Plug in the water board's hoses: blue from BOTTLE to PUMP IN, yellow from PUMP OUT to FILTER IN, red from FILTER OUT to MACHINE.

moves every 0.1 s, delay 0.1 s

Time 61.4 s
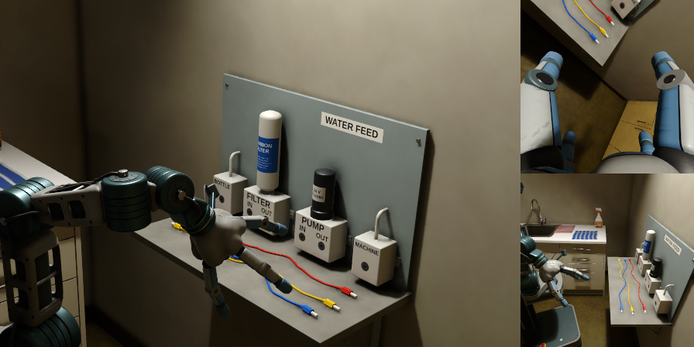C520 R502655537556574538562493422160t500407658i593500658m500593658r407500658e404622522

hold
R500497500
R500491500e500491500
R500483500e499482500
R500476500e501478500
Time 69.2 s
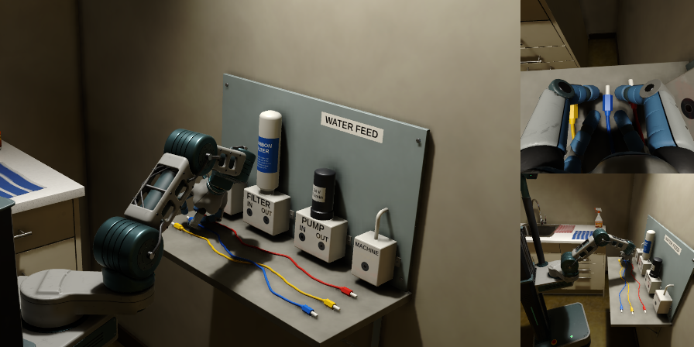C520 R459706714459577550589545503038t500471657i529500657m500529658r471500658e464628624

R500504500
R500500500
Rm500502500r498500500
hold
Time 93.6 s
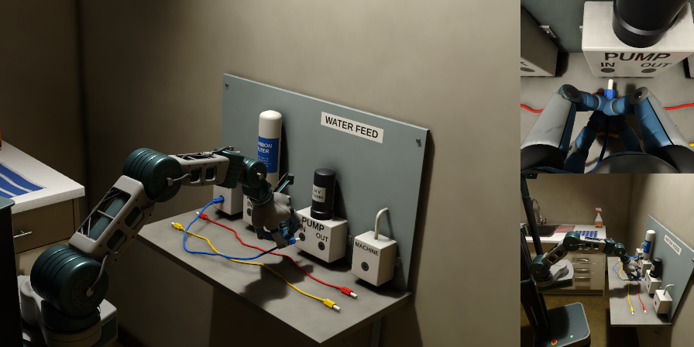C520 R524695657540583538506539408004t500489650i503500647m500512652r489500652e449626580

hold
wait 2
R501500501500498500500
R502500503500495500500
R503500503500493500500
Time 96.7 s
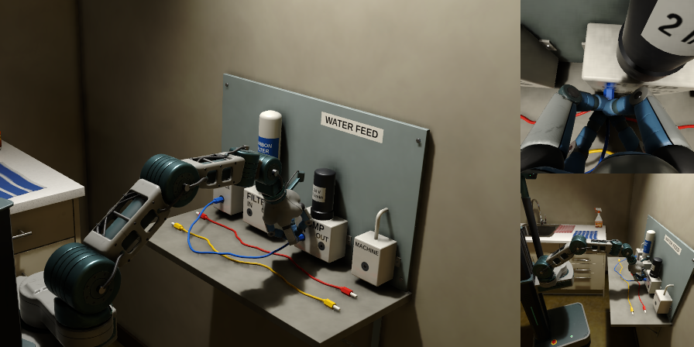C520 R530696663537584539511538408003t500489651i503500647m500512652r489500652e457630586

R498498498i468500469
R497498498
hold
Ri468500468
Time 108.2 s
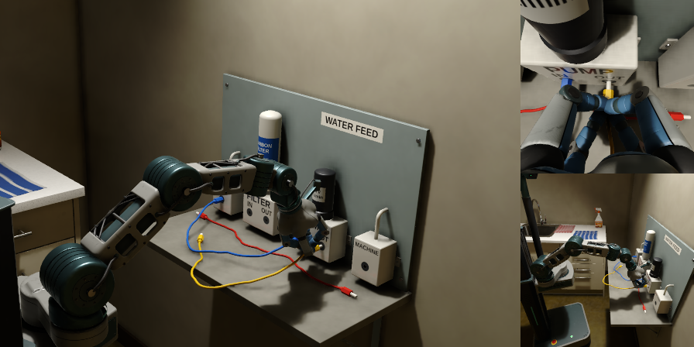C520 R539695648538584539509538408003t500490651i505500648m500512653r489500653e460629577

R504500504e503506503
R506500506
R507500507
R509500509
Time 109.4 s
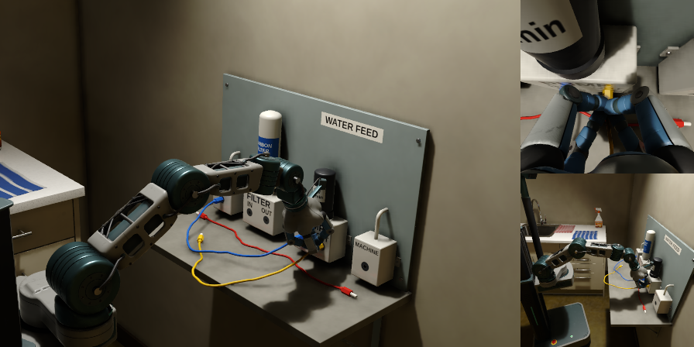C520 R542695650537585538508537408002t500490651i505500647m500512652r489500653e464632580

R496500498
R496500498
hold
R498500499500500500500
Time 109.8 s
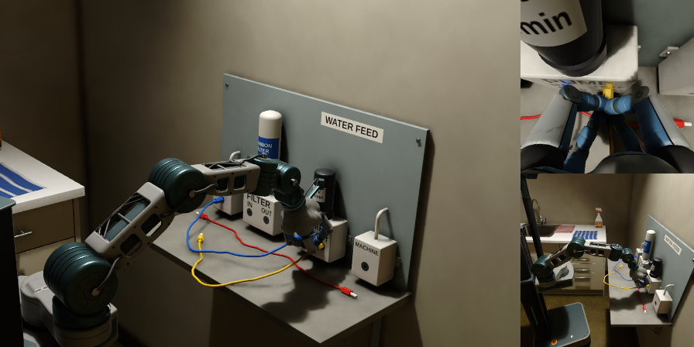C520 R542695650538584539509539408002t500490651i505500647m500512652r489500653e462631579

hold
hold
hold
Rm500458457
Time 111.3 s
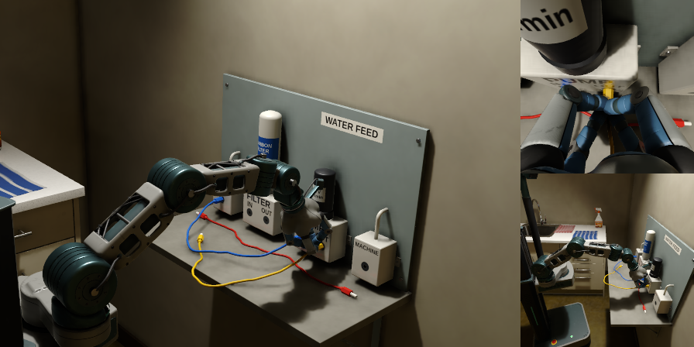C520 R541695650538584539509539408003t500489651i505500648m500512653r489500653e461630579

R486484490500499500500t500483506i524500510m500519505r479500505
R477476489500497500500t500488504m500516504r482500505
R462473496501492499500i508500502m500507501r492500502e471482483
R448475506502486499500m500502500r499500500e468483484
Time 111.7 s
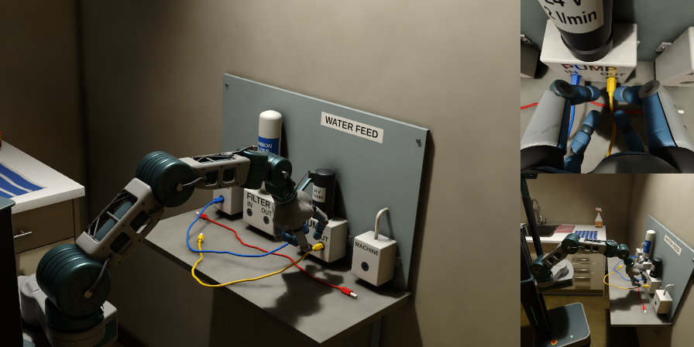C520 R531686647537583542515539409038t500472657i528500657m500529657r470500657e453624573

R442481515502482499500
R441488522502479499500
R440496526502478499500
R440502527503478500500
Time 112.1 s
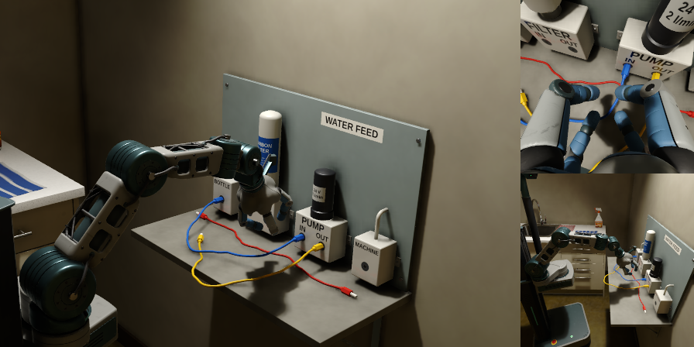C520 R509680653527581552537541417039t500471657i529500657m500530657r471500657e443619569

R440509527503478500500e490489501
R442514526503479500500
R446516524503480500500
R451516522503482500500
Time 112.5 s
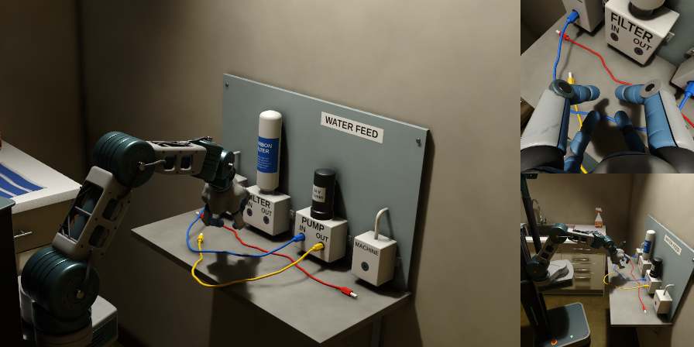C520 R480685666508578562564544436039t500471657i529500657m500530657r471500657e436614570

R461514518502485501500
R472511513501489501500
R485506506
hold
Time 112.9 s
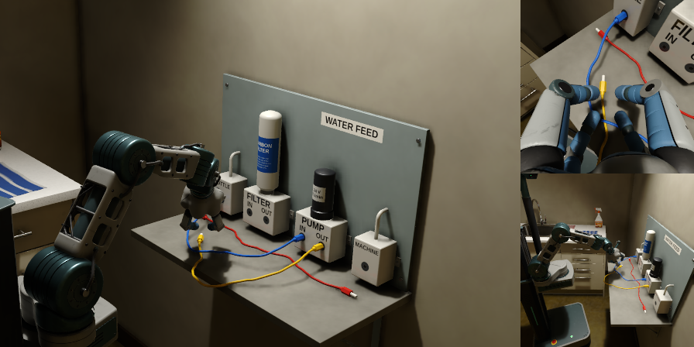C520 R468690672498577564573545448039t500471657i529500657m500530657r471500657e436615572

R500500500
hold
hold
hold
R501508513500501500500
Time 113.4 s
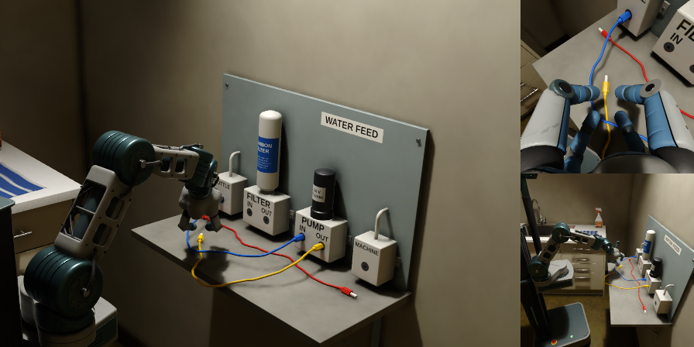C520 R467690672497577564573546448039t500471657i529500657m500530657r471500657e436615573

R501518525500503500500
R500529527500504500500
R500533520501503499500
R500530511501502499500
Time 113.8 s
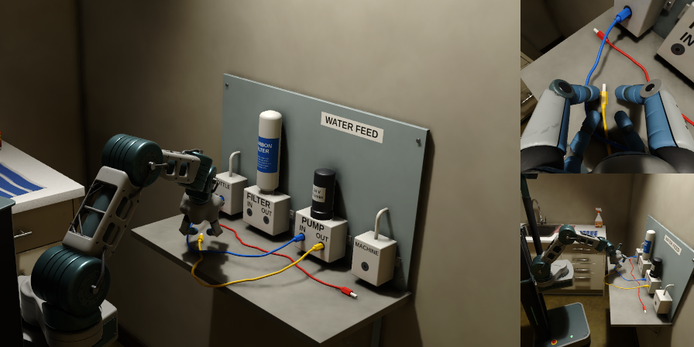C520 R467699681500577564570546446039t500471657i529500657m500530657r471500657e439618580

R500523505
R500512501
hold
Rr499500501
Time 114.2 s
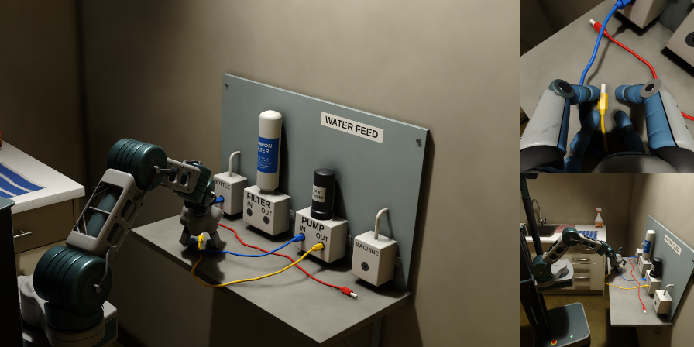C520 R468707683501576565570546445038t500471657i529500657m500529657r472500657e441622584

R500501500m500501501
R499501500
R496501500
R492500500m500501501r498500501
R493502500
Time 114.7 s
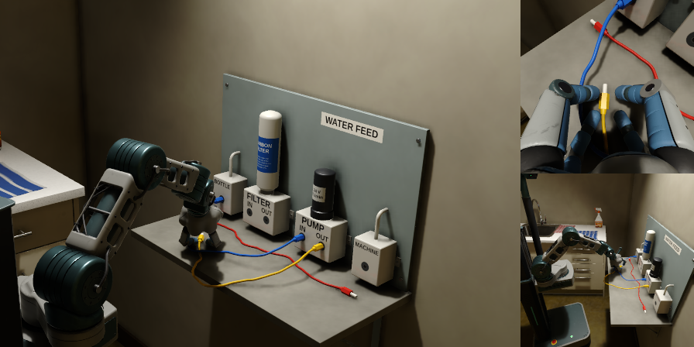C520 R466707683501576565570545445038t500471657i529500657m500529657r472500657e440622584

R497503500
Rm500502501r497500501
R499503500
hold
Rr496500501
Rt500506500i495500500m500496501r504500501
Rt500505499i495500498m500495499r504500499
R500504499t500517492i474500488m500475488r525500488
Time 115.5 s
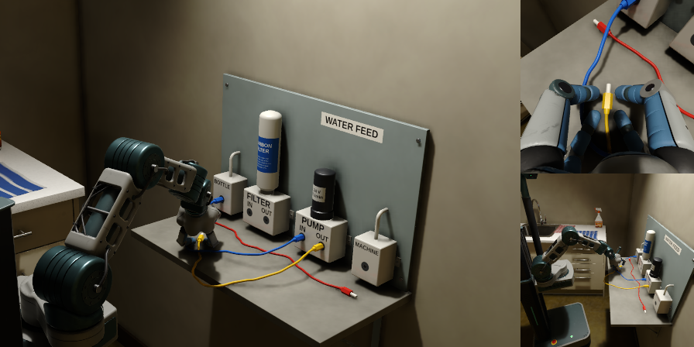C520 R465707683501576565570545445032t500474657i527500657m500526657r474500657e439622584

Rt500530482i456500469m500457469r543500469
Rt500535474i451500455m500451454r549500454
R500500499t500525482i465500467m500459460r541500461
R500501499i467500469r541500460
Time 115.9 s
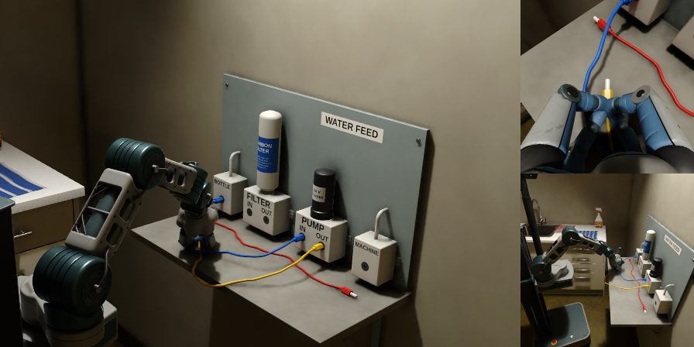C520 R465708683501576564570545445002t500490649i506500647m500511651r488500651e439622584

R500501499i468500470
R500501498t500524482i467500469m500459460r541500459
Rm500459459
hold
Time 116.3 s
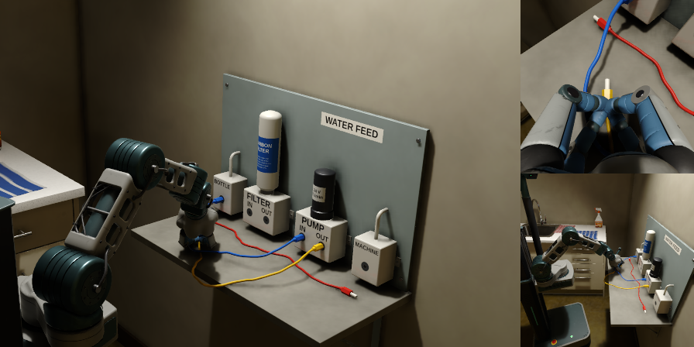C520 R465708682501576565570545445002t500490650i506500647m500511652r489500652e439622584

Rr542500458
hold
hold
R504492502500504500500t500523483i468500471m500460462r540500461
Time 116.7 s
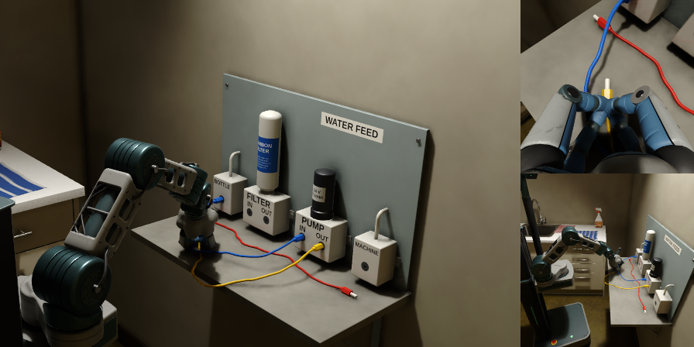C520 R465708682501576565570545445002t500490650i506500647m500511652r489500652e439622584

R508483505499509500500t500521485i470500474m500462465r538500465e497489500
R513477508499516500500t500524482i467500469m500459460r541500459
R517479510498521501500t500525481i466500468m500458458r542500458
R518483511497524501500
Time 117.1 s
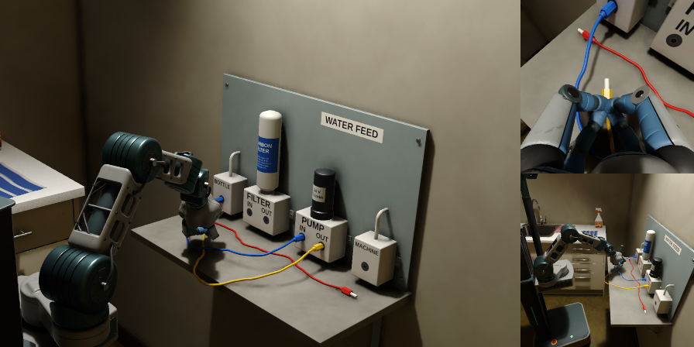C520 R471700685514578562556545431002t500490650i505500648m500511652r489500653e437618585

R519488512496524501500i466500467r542500457
R519491512496525501500m500458457
R520492511496525501500
R518494511497522501500
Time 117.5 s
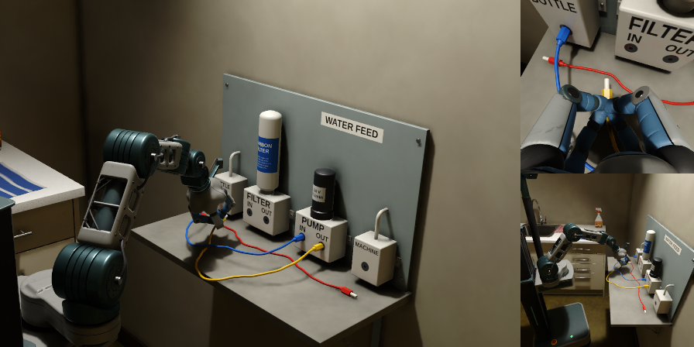C520 R479696689530581551531542415002t500490650i505500648m500511652r489500653e437618591

R518496512497519501500
R517498512498514501500
R514500511499508500500e505512518
R508501506500504500500
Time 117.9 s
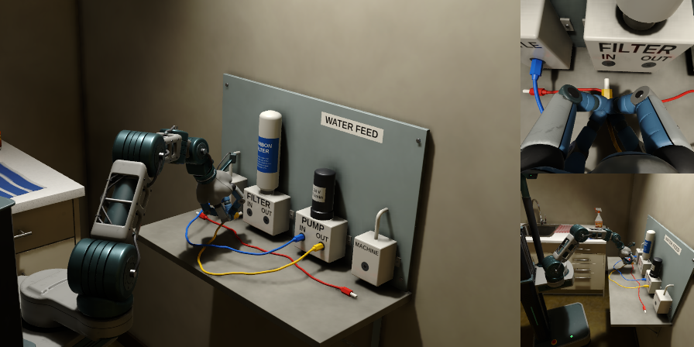C520 R486695693539583539508539408002t500490650i505500648m500511652r489500653e439622601

R503500502
hold
hold
hold
hold
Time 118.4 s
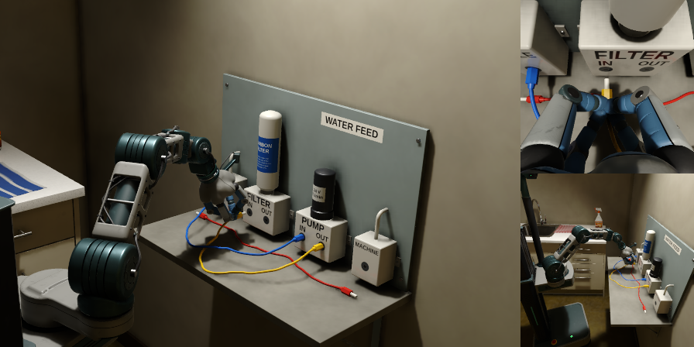C520 R488695694540583539506540408002t500490650i505500648m500511652r489500653e440624604

R502500504498501501500
R504500508496503503500
R505501508
R505500506499501501500
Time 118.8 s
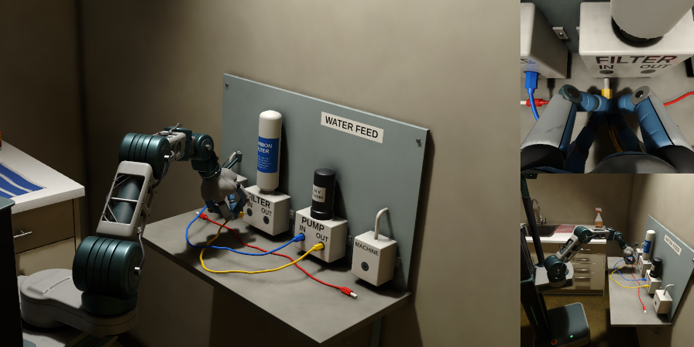C520 R489695697539586534502536407002t500490650i505500648m500511652r489500653e441626608

R504499503
R503501503
R503500503
R503499503
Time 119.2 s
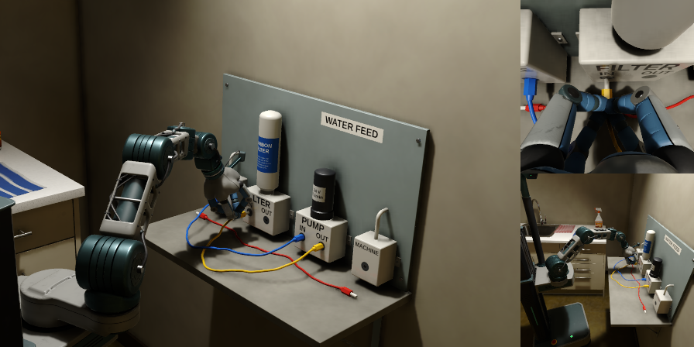C520 R491695698539586534502536407002t500490650i505500648m500511652r489500653e443626610

hold
hold
hold
R502500502
R504500504
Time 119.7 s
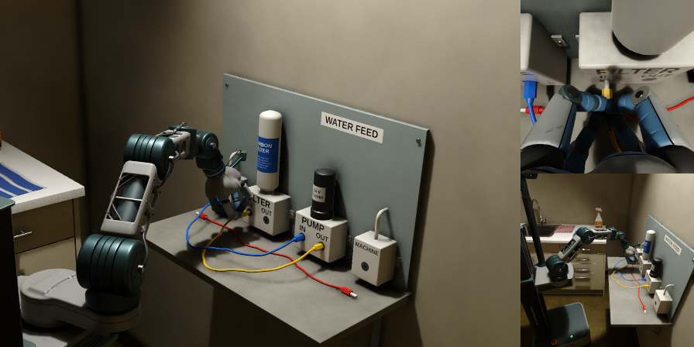C520 R491695699539586534502536407002t500490650i505500648m500511652r489500653e443627611

R506500505501499499500
R507499506
R509499508
R508500508
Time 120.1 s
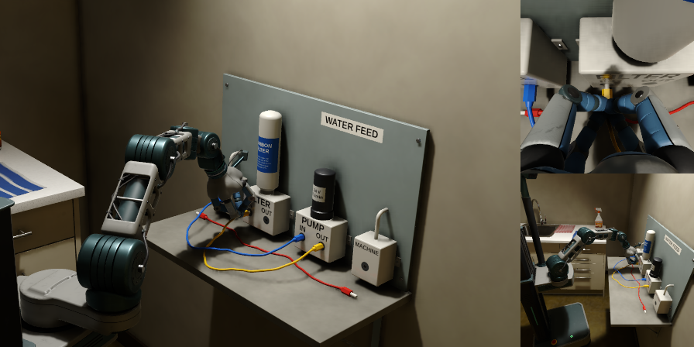C520 R493695700539586535503536407002t500490650i505500648m500511652r489500653e444628612

R510499510
R512500511
R511500510
R508499508
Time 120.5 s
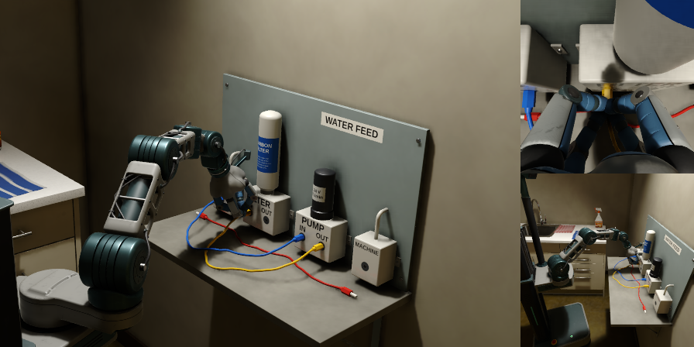C520 R494695701538586534503535406002t500490650i505500647m500511653r489500653e445628614

R505499505
R502499502
R499499500
R497499497
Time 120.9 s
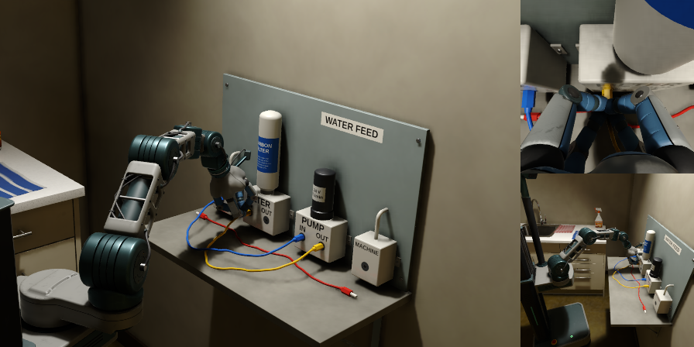C520 R494695701539586535503536407002t500490650i505500647m500511653r489500653e445628613

R496499497
hold
hold
hold
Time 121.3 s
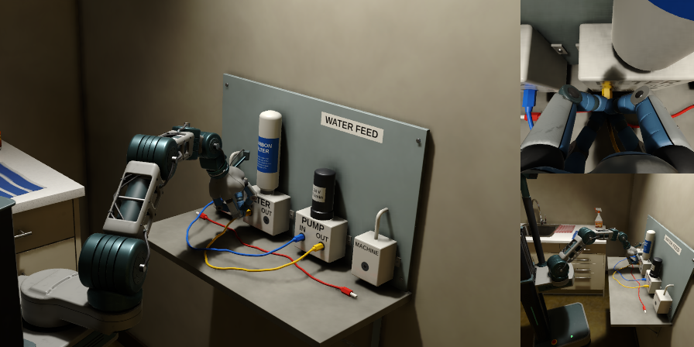C520 R494695701539585535503537407002t500490650i505500647m500511653r489500653e444627612

hold
hold
hold
Ri467500468
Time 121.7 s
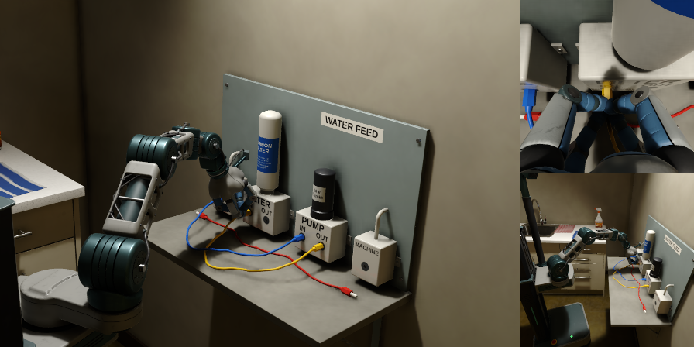C520 R494695701539585536503537407002t500490650i505500647m500511653r489500653e444627612

hold
hold
hold
hold
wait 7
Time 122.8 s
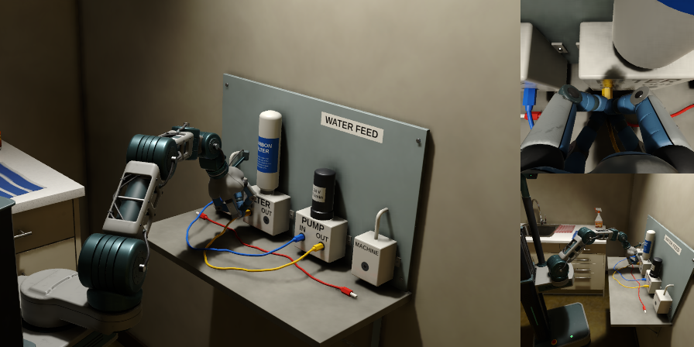C520 R493695701539585535503537407002t500490650i504500647m500511653r489500653e444627612

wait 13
Ri468500469m500459458r541500458
R498498499t500515490i480500484m500470475r529500475
R498496498t500495502i505500503m500496497r503500497
R496493496t500482507i523500510m500516505r483500505
R491484489t500482506i524500510m500519505r480500505
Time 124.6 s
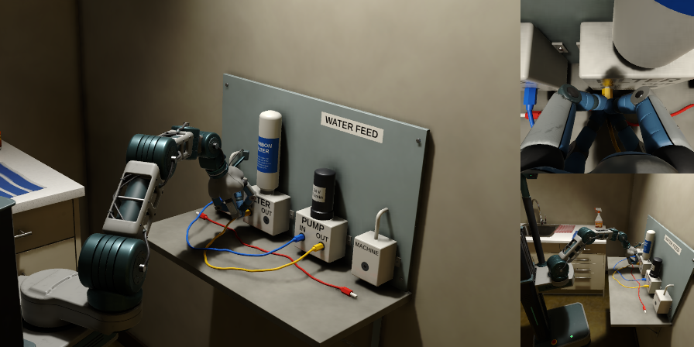C520 R493694700539585535503537407011t500484653i510500650m500514653r488500652e444626611

R491478481501500499500
R502476470m500508502r491500502
R516478461501500498500r498500501
R531484457502500498500e501491462
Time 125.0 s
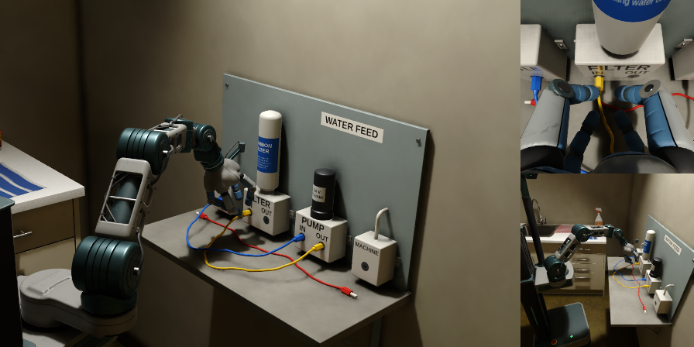C520 R494684688541583537504539408039t500471657i529500657m500529658r470500658e441619599

R540489456502499498500t500505500i494500500m500494500r506500500
R545492455502499498500t500511501i488500500m500487500r513500500
R546494456503500498500t500511501i488500500
R545497456503500497500t500504498i492500497m500492497r508500497
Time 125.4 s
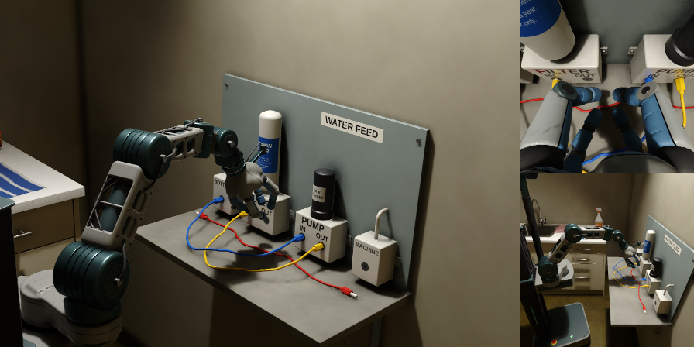C520 R509681672543581540506541409025t500478658i522500658m500522658r478500658e443617588

R545500455503499497500t500518490i473500485m500473485r527500485
R545506456503499497500t500508497i490500495m500489495r511500495e512504475
R545511456503500497500t500516493i480500488m500479488r521500488e515509479
R544514457503500497500t500508497i488500493m500486492r513500493e517510480
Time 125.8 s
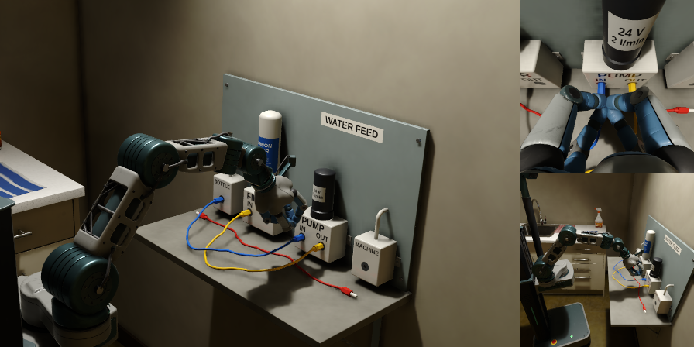C520 R529682653546577543509545411004t500488654i510500653m500511654r490500654e448617576

R544516457503500497500t500502499i496500498m500495497r504500498e520511481
R544518458502500498500t500495503i506500503m500505502r494500503e523514482
R542519461502499498500t500496502i504500502m500503501r496500502e524516483
R537522470502499498500t500498501m500501501r498500501e523518487
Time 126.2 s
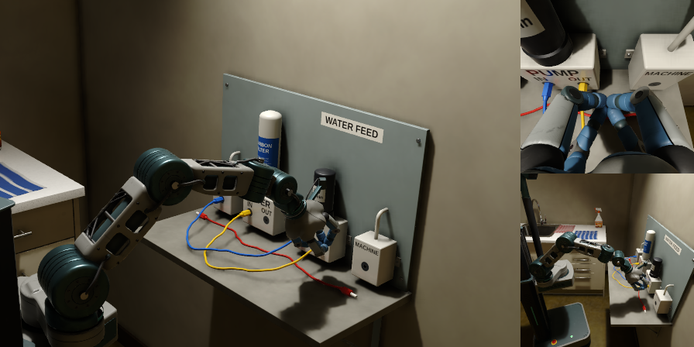C520 R550690633549574546511547413009t500485656i513500655m500514655r487500655e459624566

R531524480502500498500t500506497i492500496m500491496r509500496e522519493
R521529494t500512493i483500490m500482490r517500489e520521501
R513532503t500511494i483500490m500482490r517500490
R506529506t500495503i507500504m500506503r493500503
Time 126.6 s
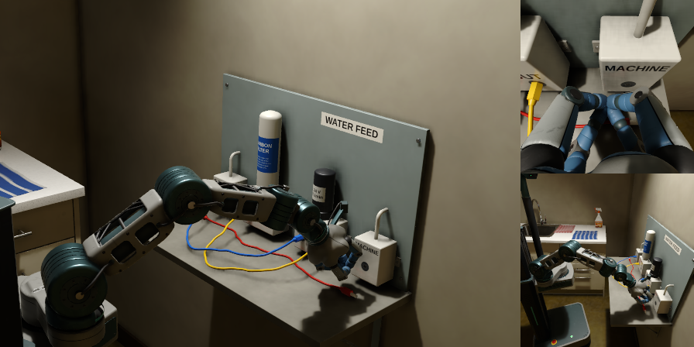C520 R560702629550572548512549414002t500489654i510500654m500510654r490500654e468632566

R503521504
R501511500i507500503m500506503
R499505499i503500501
Rm500507503
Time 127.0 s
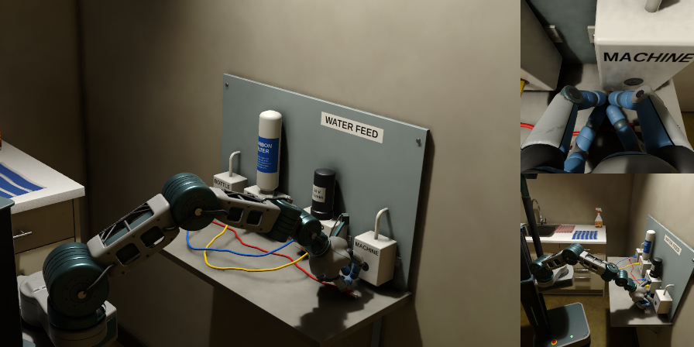C520 R561707630551572548512549414007t500484657i517500657m500511655r484500657e469634567

Rm500509504
R498504500r500500501
R496504498m500511505
R493504495m500511505
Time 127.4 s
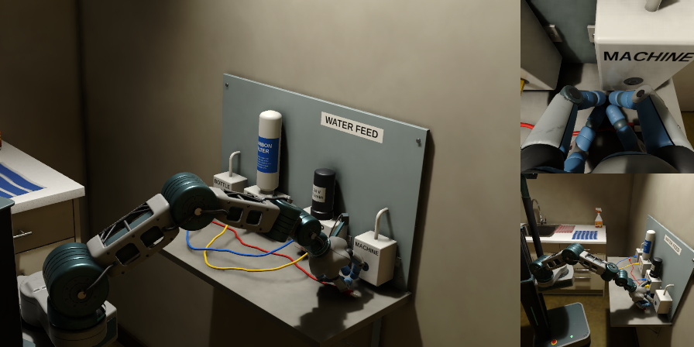C520 R561707629551572548512549413008t500484657i517500657m500511655r483500658e469634567

R491504492m500512505
R491502492m500513505
R493491494m500514505
R496478496500502501500t500494500i506500500m500520504r494500499
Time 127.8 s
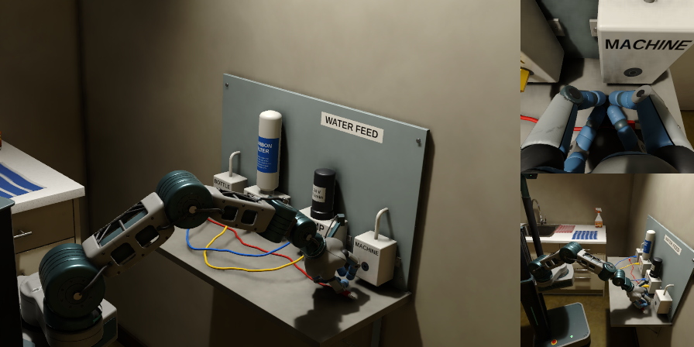C520 R558706627550572548512549413015t500484657i517500657m500518658r483500658e466632565

R497472499501507500500t500487500i512500500m500520501r488500499
R496476502500513500500m500507498
R495486503499519501500m500500498r492500500
R495493503499524501500m500495498e484494521
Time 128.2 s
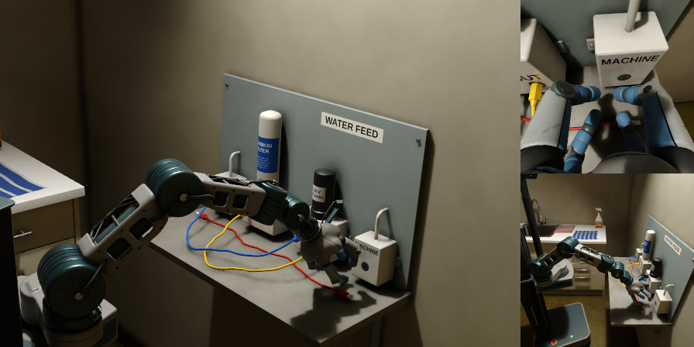C520 R557696626556572541500549413042t500472657i527500657m500533659r473500657e462627566

R495496503499526501500e487499524
R495495503499527501500i501500500
R495495504499528501500
R495496504499528501500
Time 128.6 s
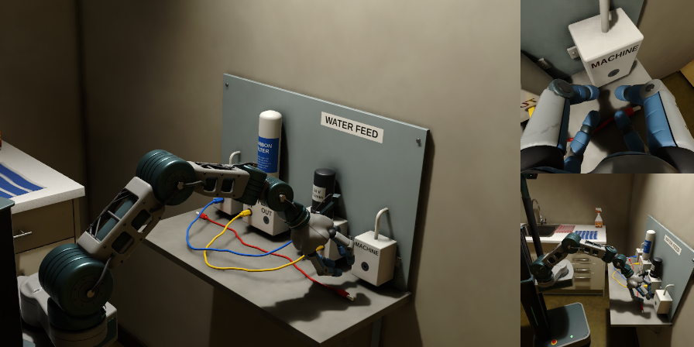C520 R555694627566574517467548419039t500471657i529500657m500529658r471500657e457625575

R495496504499528501500
R496496503499528501500
R496496503500528501500
R496496503500528501500
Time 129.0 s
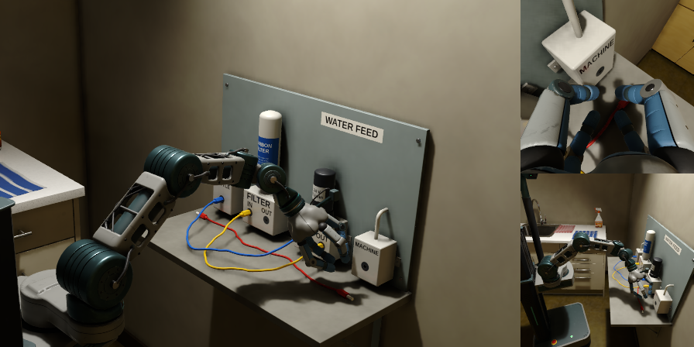C520 R553692627565575487434547442039t500471657i529500657m500529657r471500657e460628594

R496496503499528501500
R496497504499527501500
R496497504500526501500
R496497503500524500500
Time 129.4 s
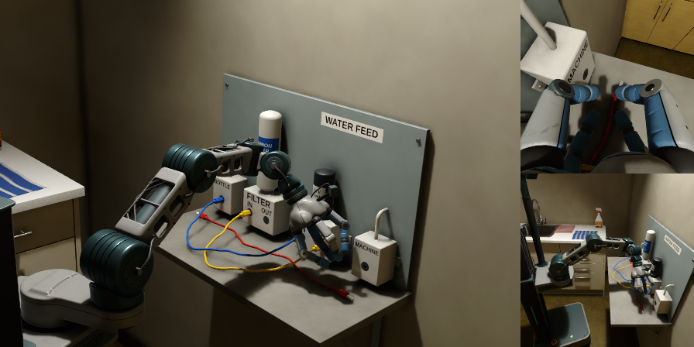C520 R552691628556576466417546468039t500471657i529500657m500529657r471500657e465632608

R497498503500519500500
R497498502499514501500e508502529
R498498500499508500500
hold
